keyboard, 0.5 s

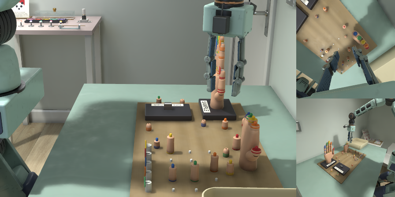R 176 335 986, 0 100 0, 87 0 -50, 48. Base. Camera 546, 0 35 94, 100 0 0

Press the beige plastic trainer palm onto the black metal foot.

> d45 f18 s16 q19
